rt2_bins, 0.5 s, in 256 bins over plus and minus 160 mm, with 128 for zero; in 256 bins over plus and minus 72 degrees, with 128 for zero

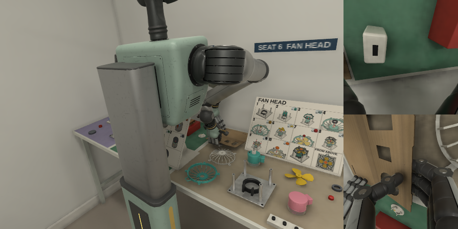R 462 27 27, 49 1 -87, -87 0 -49, 0, tips 0 -4 138, 23 13 145, 0 13 145, -23 12 145. L 630 196 26, 0 27 -96, 0 96 27, 126, tips 0 102 125, 23 -103 128, 0 -103 128, -23 -103 128. Base. Camera -481 -543 655, 66 65 -37, 66 -74 -12

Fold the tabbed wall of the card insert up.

0 128 127 124 127 162 128 221 128 117 132 128 135 131 128 135 131 128 136 130 128 128 128 128 128 128 0 128 128 128 128 128 128 128 128 128 128 128 128 128 128 128
